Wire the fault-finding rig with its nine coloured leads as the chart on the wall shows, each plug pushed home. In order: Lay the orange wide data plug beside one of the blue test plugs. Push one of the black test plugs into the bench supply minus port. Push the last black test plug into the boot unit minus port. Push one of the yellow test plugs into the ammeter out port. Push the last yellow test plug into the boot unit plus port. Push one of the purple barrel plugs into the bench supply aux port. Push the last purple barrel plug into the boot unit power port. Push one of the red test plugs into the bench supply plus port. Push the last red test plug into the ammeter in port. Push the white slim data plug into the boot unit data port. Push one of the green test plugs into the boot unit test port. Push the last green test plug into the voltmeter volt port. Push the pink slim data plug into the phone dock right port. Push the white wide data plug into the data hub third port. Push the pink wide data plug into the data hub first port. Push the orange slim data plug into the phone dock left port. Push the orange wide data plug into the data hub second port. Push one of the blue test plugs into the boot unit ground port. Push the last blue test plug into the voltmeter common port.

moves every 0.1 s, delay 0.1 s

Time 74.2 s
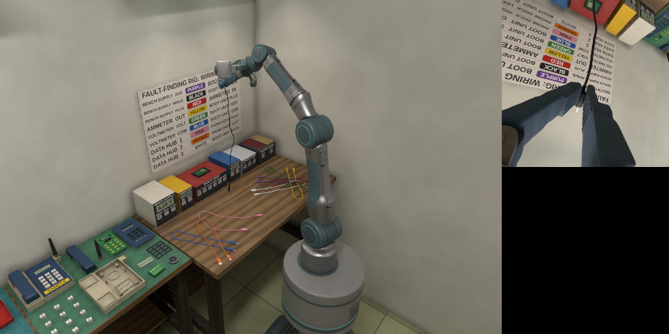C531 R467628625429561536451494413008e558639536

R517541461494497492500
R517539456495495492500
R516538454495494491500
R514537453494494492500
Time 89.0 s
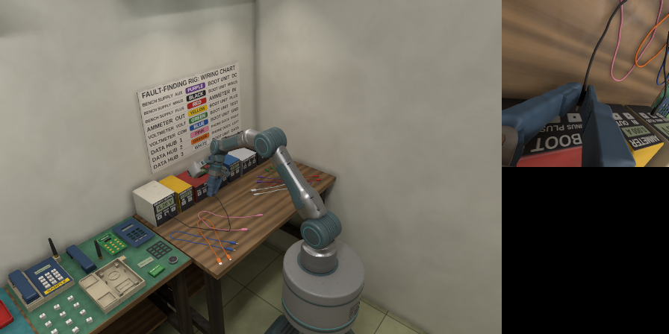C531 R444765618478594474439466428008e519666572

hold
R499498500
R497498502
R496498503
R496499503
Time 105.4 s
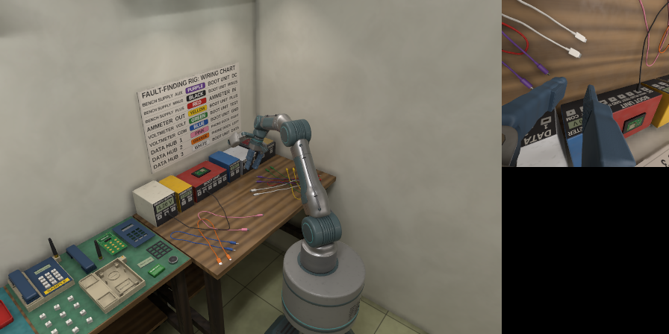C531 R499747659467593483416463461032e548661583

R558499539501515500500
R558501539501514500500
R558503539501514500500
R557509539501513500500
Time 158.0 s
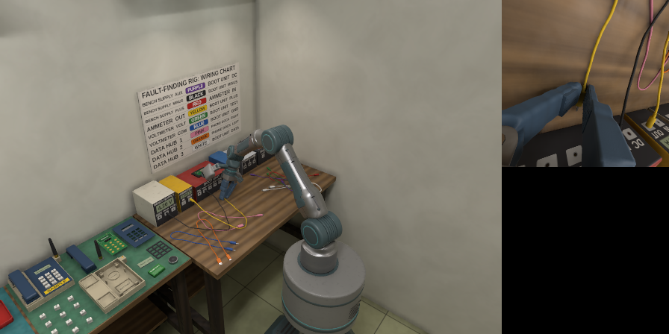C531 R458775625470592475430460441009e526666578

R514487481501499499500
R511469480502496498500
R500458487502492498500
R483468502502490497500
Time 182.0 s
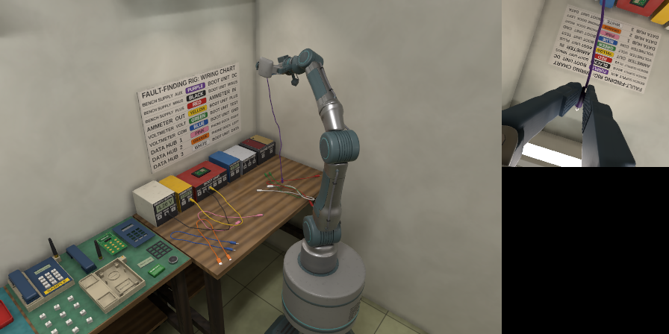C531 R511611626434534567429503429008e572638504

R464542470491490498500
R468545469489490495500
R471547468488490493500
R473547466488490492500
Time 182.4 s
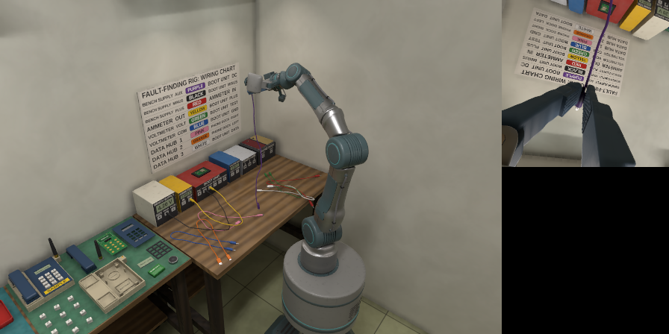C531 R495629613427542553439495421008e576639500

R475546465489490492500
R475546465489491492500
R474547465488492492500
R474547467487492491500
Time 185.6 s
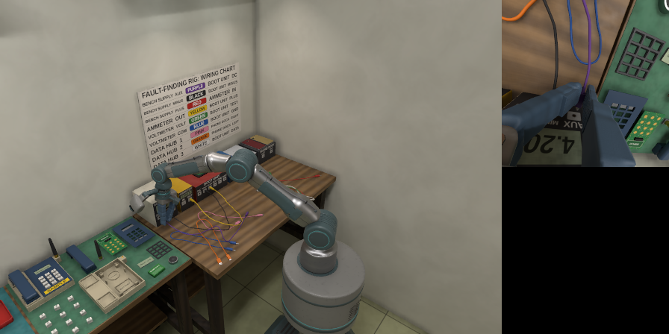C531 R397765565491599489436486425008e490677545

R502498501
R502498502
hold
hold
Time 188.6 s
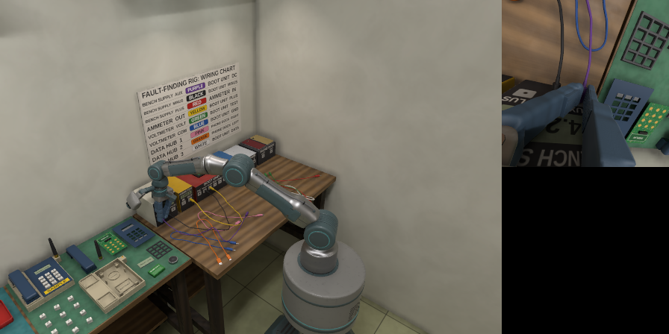C531 R392765569491599490436486425006e486684547

R502498499
R503498497
R504499497
R503497497
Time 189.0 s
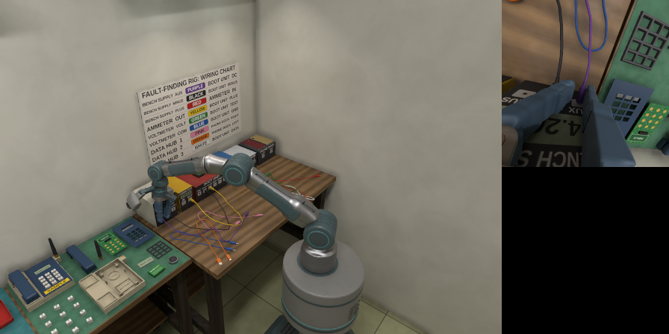C531 R392765569491599490436486425019e487683547

hold
hold
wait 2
R502502499505500501500
R502506498511501501500
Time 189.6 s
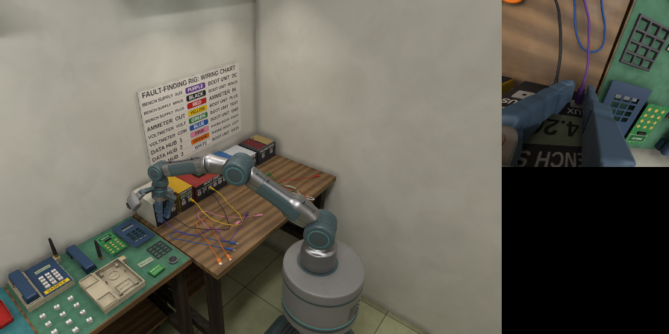C531 R392765568491599491436487425019e488682546

R502508497513501501500
R503507499512501501497
R503504501508500501500
R503500501
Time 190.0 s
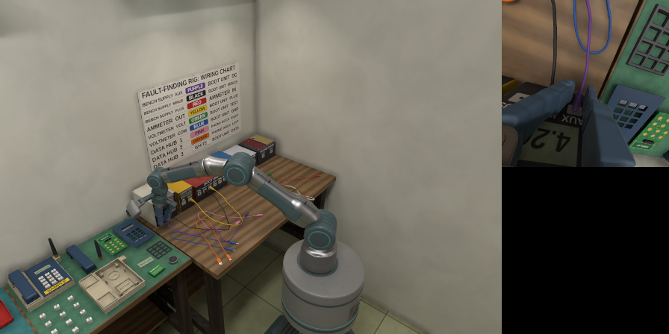C531 R393768568490599506435498424019e488679541

hold
R502498501
R501498500500501500484
hold
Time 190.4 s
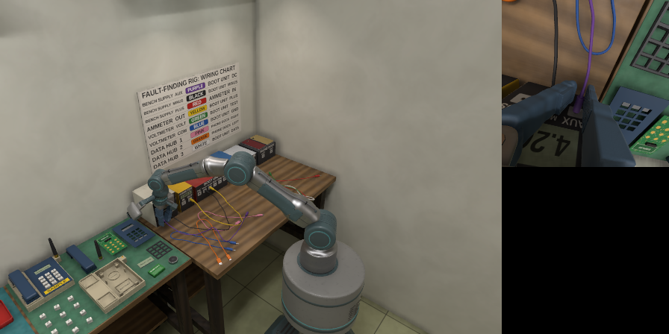C531 R393769568489599509435500424016e489678540

hold
hold
hold
hold
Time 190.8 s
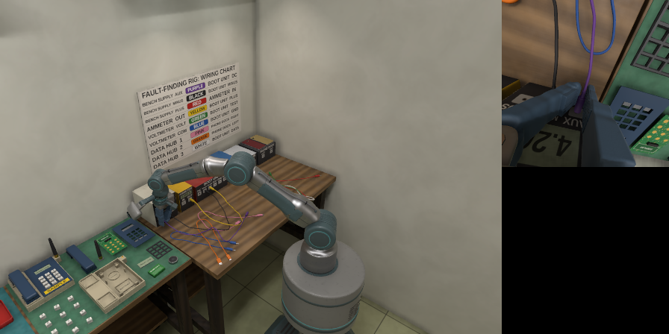C531 R394769568490599509434500425009e489678540

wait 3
R500498500
hold
R499497500
R498497501
R497497502
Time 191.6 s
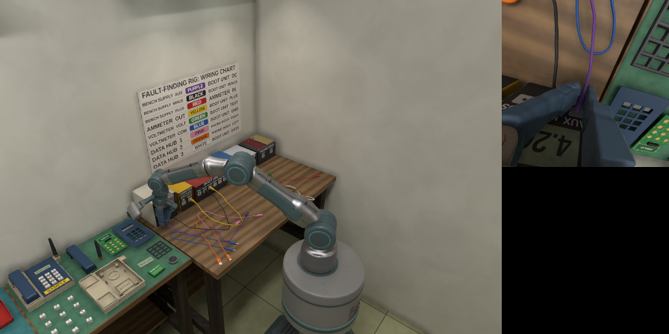C531 R394769568490599509434500425009e488679540

R495498504
R493498505
R494498505
R494497504
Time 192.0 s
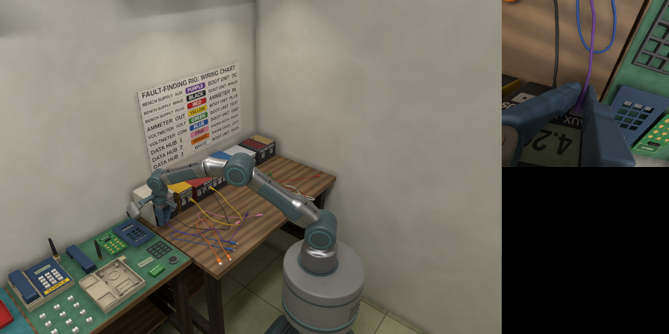C531 R393769569491599509434500425009e488680541

hold
R495497503
hold
hold
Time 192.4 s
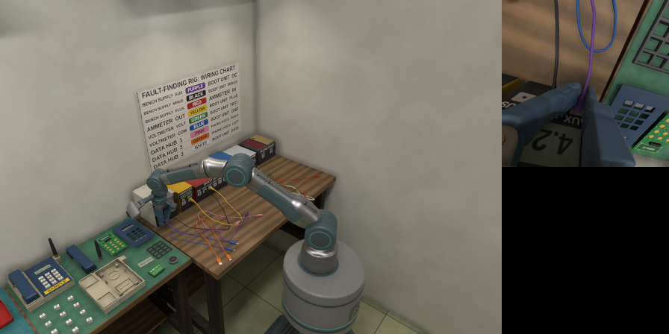C531 R393769569491599509434500425009e487680541

R498497501
R503498497500500500500
R505498496
hold
hold
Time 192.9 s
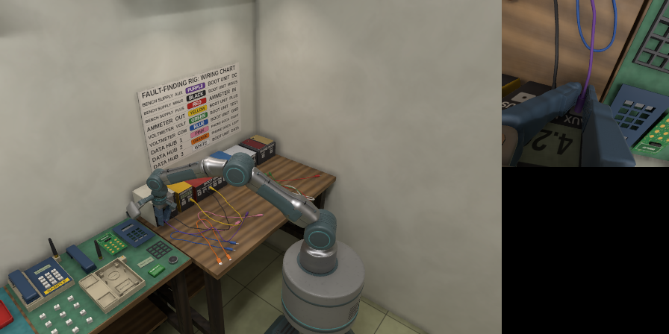C531 R393769569491599509434500425009e488679541

hold
hold
R502498499
R500498500
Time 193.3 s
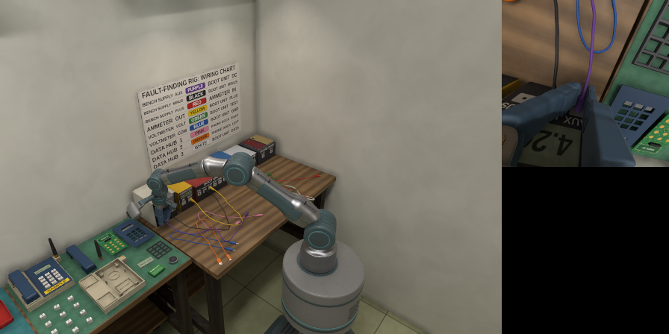C531 R393769569491599509434500425009e488679541

hold
hold
R501498499
R502498498
hold
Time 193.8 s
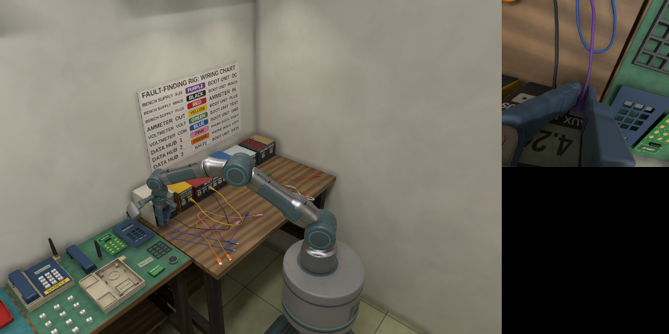C531 R393769569491599509434500425009e488679541

hold
R502498499500500500515
R501498499500500500510
hold
R500499499
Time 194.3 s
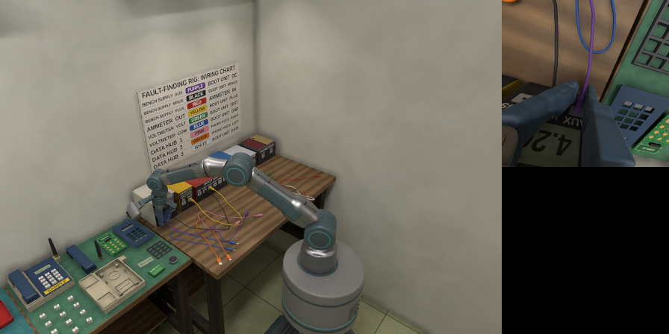C531 R393769568491599509434501425022e488679541

R501499500
hold
hold
hold
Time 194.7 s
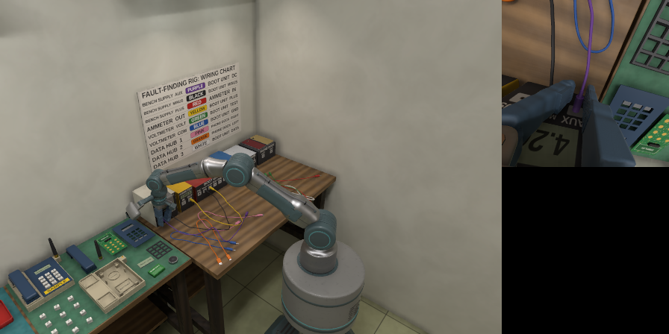C531 R393769568491599509434501425019e488680541

hold
hold
hold
hold
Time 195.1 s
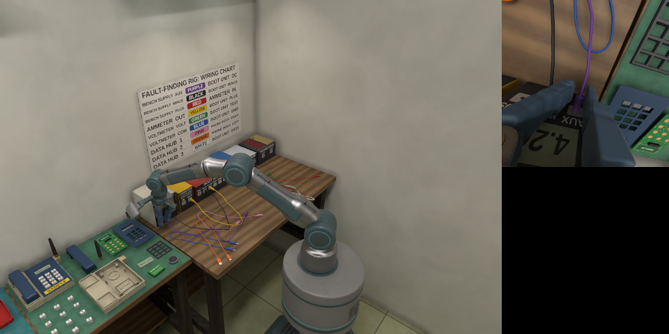C531 R393769568491599509434501425019e488680541

hold
R502496499498500498503
R503494499495499495503
R503493499494499494503
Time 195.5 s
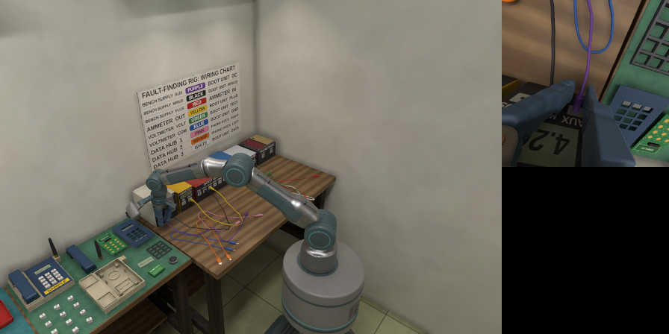C531 R393768568493600507434501425022e486682541

R503494499494499494493
R503495499
hold
R503498500
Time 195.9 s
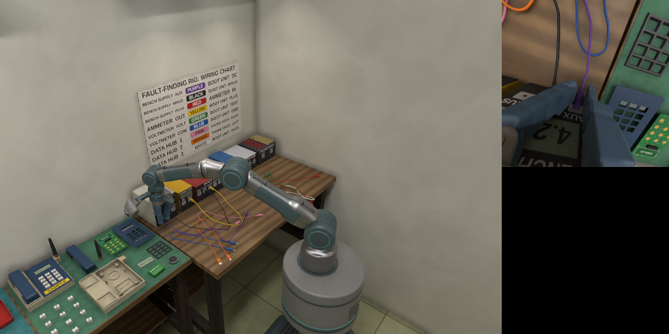C531 R393766568500600500435500424015e484685543

hold
R502499500500500500485
hold
R501498500
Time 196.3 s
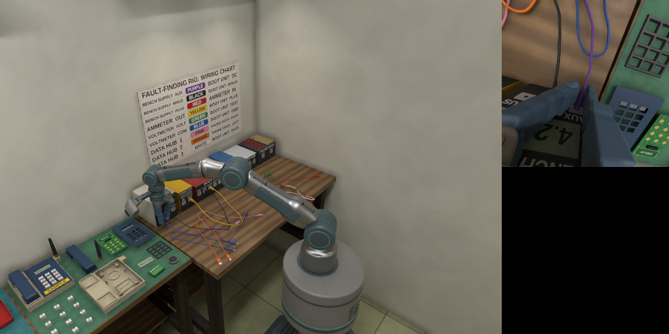C531 R394766568500600500435500424011e484685543

hold
hold
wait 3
R499498500
R498498501
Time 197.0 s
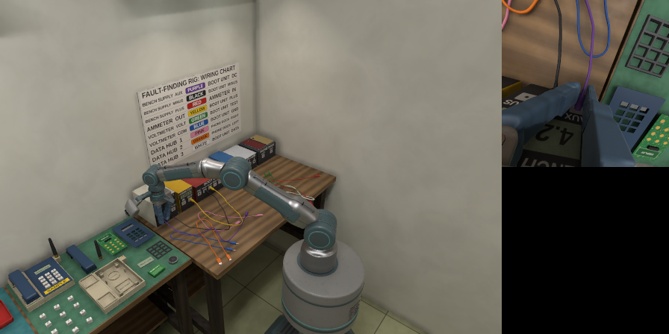C531 R394766568500600500435500424010e484685543

R496498503
hold
R496498503
R497498502500499501500
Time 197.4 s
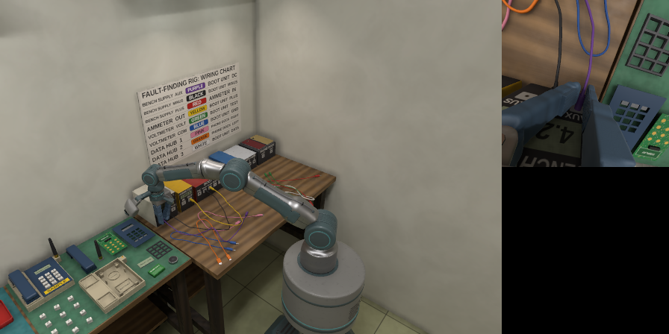C531 R394766568501600500434501425010e483687544

hold
hold
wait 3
R499498501500500501514
R501498499500500500508
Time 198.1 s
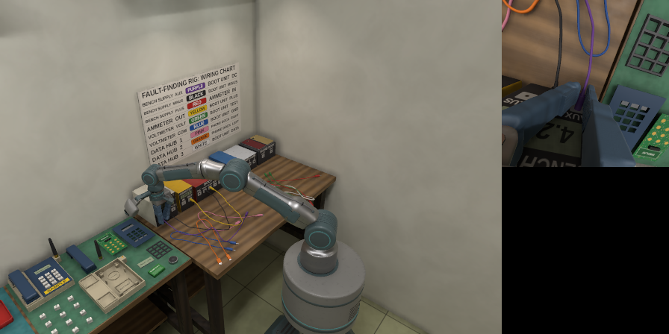C531 R394766568501600500434500424010e483688544

R501498498
R500498498
hold
R502498499
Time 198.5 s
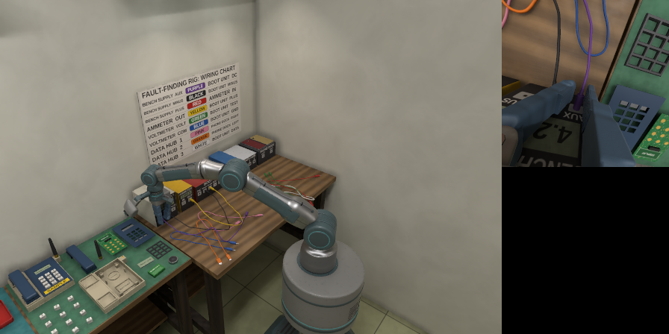C531 R393766568501600500434501425018e483687544

hold
hold
hold
hold
R505482499500500500514
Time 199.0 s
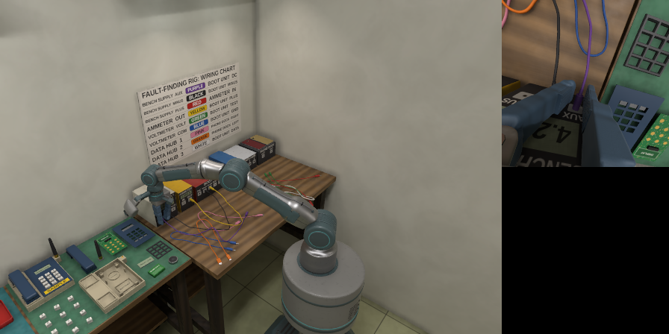C531 R393766567501600500434501424018e483687543

R511466498500501501500
R528457502499505502500
R546461508498510502500
R559470513496516504500
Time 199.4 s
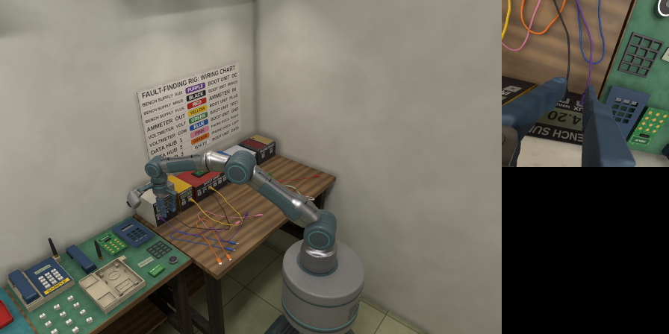C531 R401753568499600499431499428032e489678543

R565482515495521506500
R568491516495525507500
R568496516495527508500
R567498516496527509500
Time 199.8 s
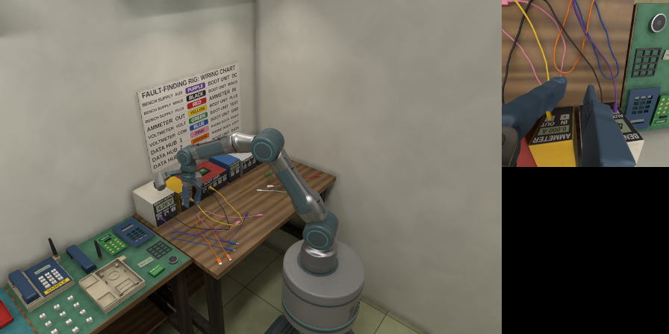C531 R428747574488599494412486454032e515655543

R568498517497527509500
R568498517498527508500
R568500518499527508500
R566507518500525508500
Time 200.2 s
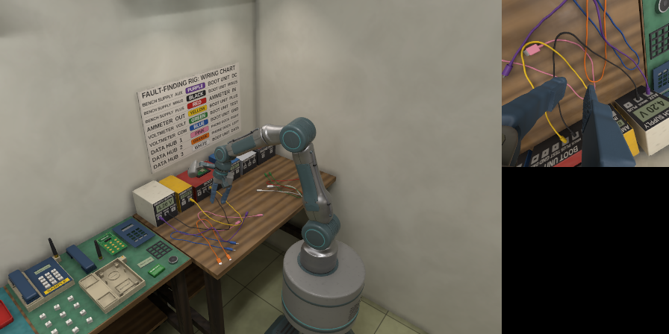C531 R457747582471596498405471493032e542642537

R564516517501522507500
R557530515501517504500
R549539512501511502500
R532539508501505500500
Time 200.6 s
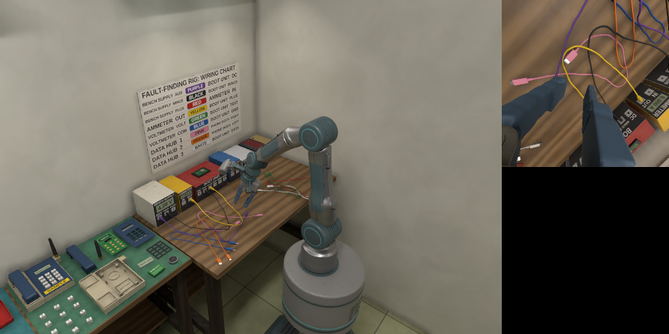C531 R485759589461592508411460522032e558638531

R517532503
R506518500501500499500
R502506500
hold
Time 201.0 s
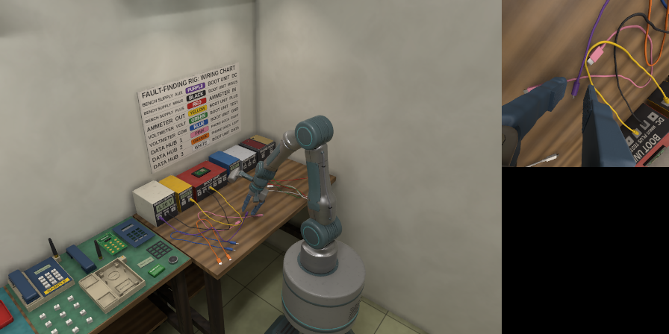C531 R489767590462592510411460523032e555639535

hold
hold
hold
R500499498
R499499498
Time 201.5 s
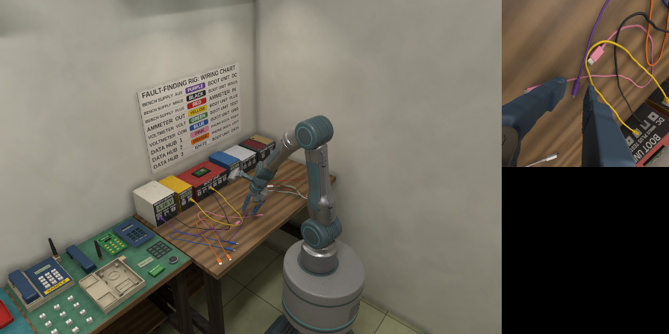C531 R489767590462592510411461523032e555639535

hold
hold
hold
R501500503500499500485
R502502506
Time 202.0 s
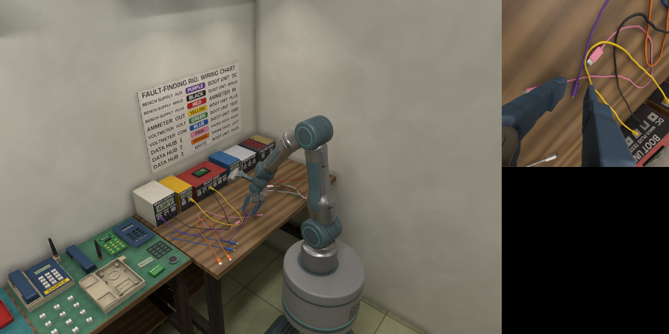C531 R489767590462592510411461523032e555639535

R502505509500499500500
R503507510
R502510509500499499500
R502512507
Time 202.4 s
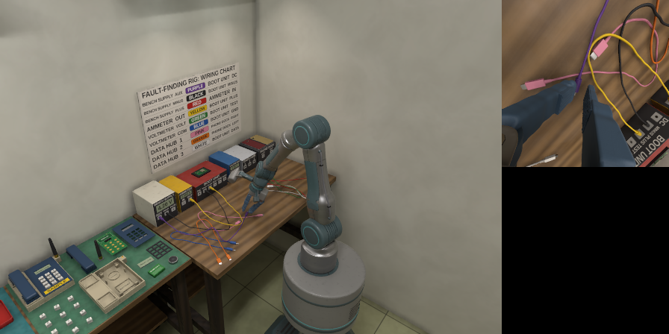C531 R489770594462592509411461522017e553640539

R501510504
R501507500
R501504498
R501503499
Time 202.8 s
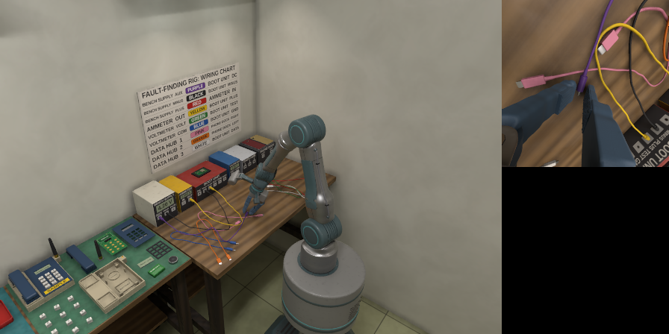C531 R490774596463592509410462521017e550641543

hold
R500501499
R498501494
R497501488
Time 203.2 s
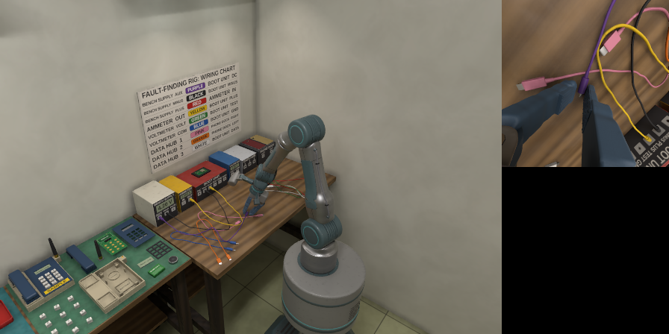C531 R490775596463592509410462521016e550641543

R496501484
R496501484500500501496
R498501489
R500502494
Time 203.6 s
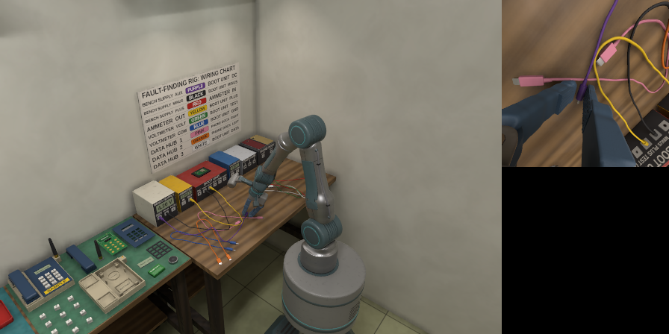C531 R489775590463592509410462521014e550641541

R501503498
R501505498
R500506499500500500496
hold
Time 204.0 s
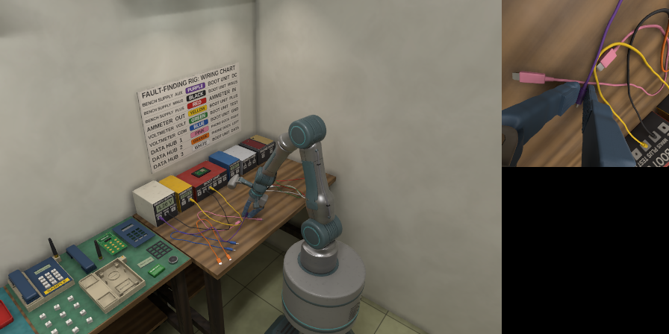C531 R489776590462592509410461521011e550641541

hold
hold
R499490499499500500497
R496474500499498500500
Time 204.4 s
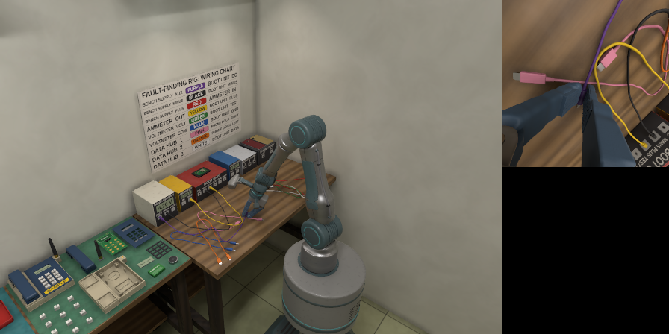C531 R489776590462592509410461521008e551640540

R488456503500492500500
R479448507501484499500
R468450512501475498500
R458458515500467498500
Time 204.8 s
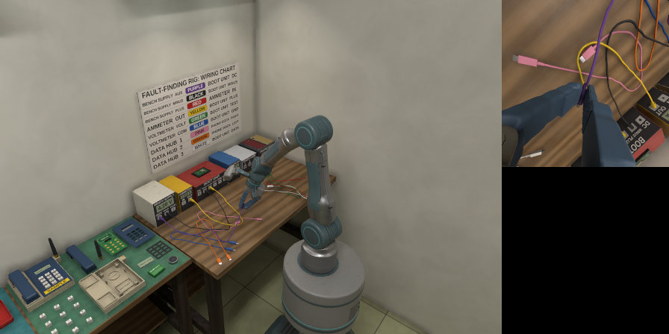C531 R482758592462593503408462506008e554639536

R450474518499463499500
R445490520499462500500
R445507520500463500500
R447520520500465500500
